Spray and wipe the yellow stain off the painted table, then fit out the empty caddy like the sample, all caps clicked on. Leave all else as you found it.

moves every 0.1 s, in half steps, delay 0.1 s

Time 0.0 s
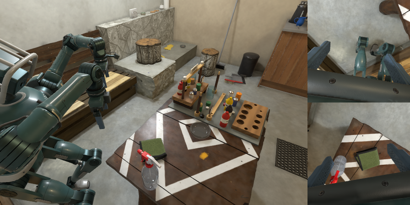C538 R442620378499600500488500599110e415576309 L426623458500600501512501401110e369580505

hold
B500501498
B502504493
B503508487
B505512480
B507515473
B509519466
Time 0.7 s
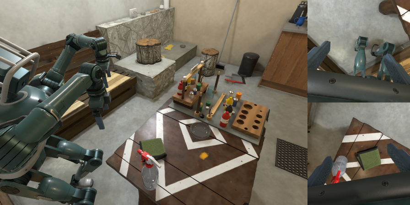C538 R442620378499600500491500600110e413576309 L429623458500600501509501400110e374580506

B510523460
B512526455
B514528450
B515531445
B516533441
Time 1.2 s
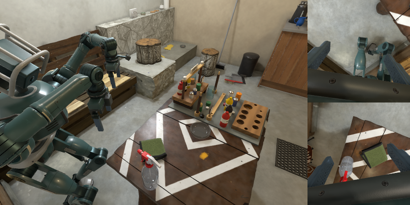C538 R444620375500600500507500600110e405576311 L443623456500600501494501400110e396580512

B517535437
B518536435
B518537433
B518538431
B519539430
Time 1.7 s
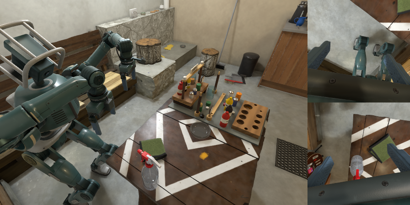C538 R446620370500600500529500596110e394576317 L464623449500600501471501404110e431580515

B519539430
B519538432
B518537433
B518537435
B517535438
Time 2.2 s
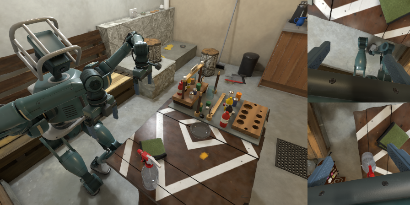C538 R447620364500600501552500585110e383576326 L484623436500600501448501415110e469580508

B516533441
B515530445
B513528450
B511525455
B510523461
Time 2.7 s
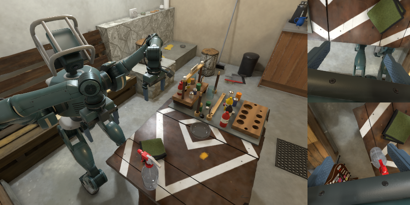C538 R447620359500600501569500572110e377576335 L499623422500600501431501428110e499580495

B509519466
B507515473
B505511480
B503508487
B502504493
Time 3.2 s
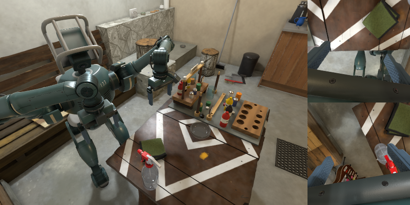C538 R447620356500600501577500564110e374576341 L505623413501600501423501436110e514580486

hold
hold
hold
hold
hold
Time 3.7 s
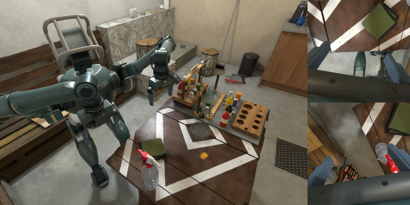C538 R447620356500600501578500563110e374576341 L505623412501600500422501437110e515580484

R505506497510506501482
R511510495519514500500
R516514492526518500500
R519516493529520501500
R519516493530522502500
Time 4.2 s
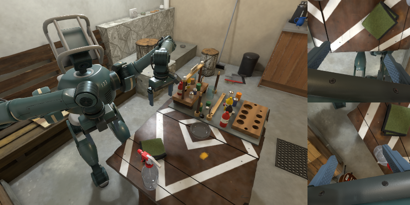C538 R449622355500599515584492554092e375579339 L505623412501600500422501437110e515580484

R519516493530522502500
R519516493532522501500
R521514492532522501500
R521514492530522502500
R521514492530522502500
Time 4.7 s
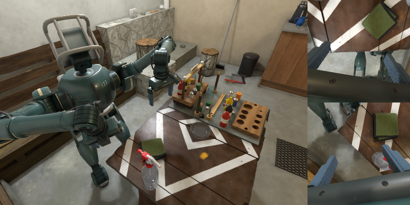C538 R454626353504591542593481532092e378588335 L505623412501600500422501437110e515580484

R521514492531522499500
R520514490531522499500e501528487
R521512489530522502500
R522512490530522502500
R522512490532522501500
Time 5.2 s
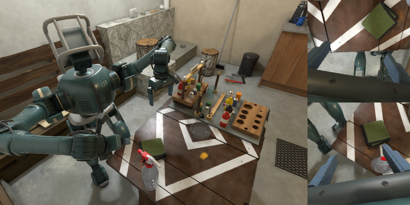C538 R460629350514576563597477507092e379596332 L505623412501600500422501437110e515580484

R521512489531522499500
R521512489531522499500
R523512488532522501500
R523512488530522502500
R525514487530522502500
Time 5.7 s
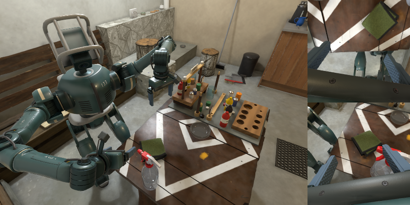C538 R466632347527556578596480481092e380605329 L505623412501600500422501437110e515580484

R525520484532522501500
R531530478532524501500
R536538475530522502500
R539546472529522501500e520548501
R541550471529522501500e524550504
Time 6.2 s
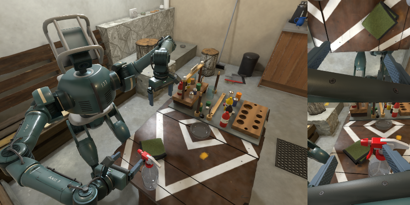C538 R474639342543534584590490458092e381617327 L505623412501600500422501437110e515580484

R540548470527520502500e530548509
R533538477522516500500
R523528483516512499500
R512516490
R505506497503502501500
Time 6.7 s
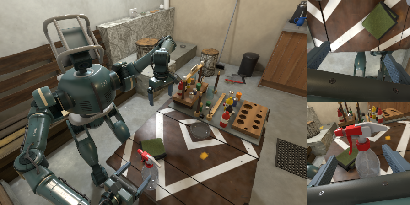C538 R482650335555517581583501444092e388628329 L505623412501600500422501437110e515580484

hold
hold
hold
hold
R515504524500498500500
R527508547
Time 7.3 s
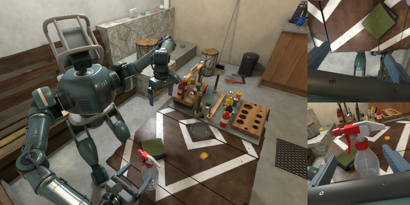C538 R483650336556517581582501443092e388629329 L505623412501600500422501437110e515580484

R535510558500498500500
R535510554
R532510546
R525508539
R514504522
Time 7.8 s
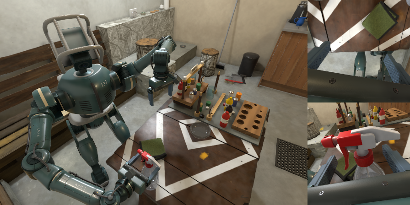C538 R491652349554517582583501445092e392631331 L506623412501600500422501437110e515580484

hold
hold
hold
R500500500500500500461
hold
hold
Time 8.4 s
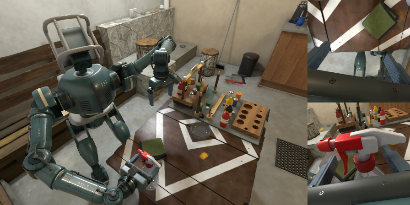C538 R492653351555517582583501445086e393631331 L505623412501600500422501437110e515580484

hold
hold
hold
hold
hold
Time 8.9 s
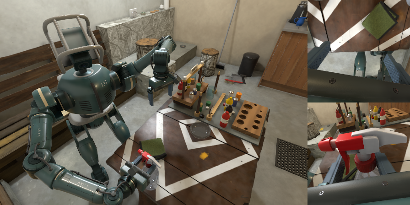C538 R492653351554517582583501445055e393631331 L505623412501600500422501437110e515580484

R502484499499500498497
R505454497497502499500
R516440492493510497500e491458494
R532456487487522494500
R543484482482530495500
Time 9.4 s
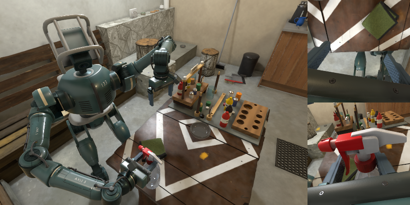C538 R495645350559519579580498441055e392627331 L505623412501600500422501437110e515580484

R545500478480532494500
R545508478480532494500
R545510478480532494500
R544508479480532494500
R543508477480534494500
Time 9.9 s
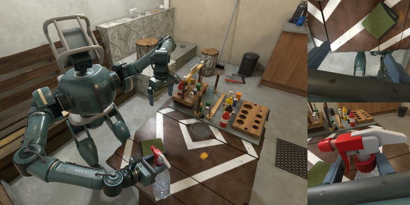C538 R507646344579528554560482422055e390622330 L506623412501600500422501437110e515580484

R543510477480534494500
R543508477480532494500
R543508477480532494500
R542506476481532496500
R541506479480532494500
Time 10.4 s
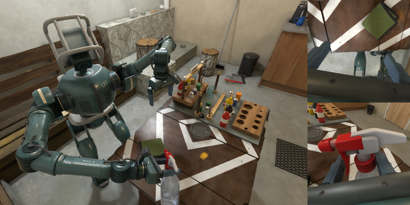C538 R518649339592531523534465412055e393618331 L506623412501600501422501437110e515580484

R540506477480532494500
R540508477480532494500
R539506475480534494500
R539506475480534494500
R539504475478534495500e562478553
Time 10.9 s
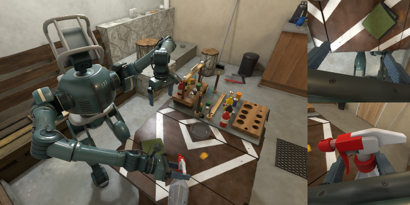C538 R529651333596527490506449414054e404610338 L506623412501600501422501437110e515580484

R537502476478532495500e562494553
R537504476478532495500e562508556
R535502477480532494500e558522553
R535504480481530496500e554538551
R529504482483526496500e542544544
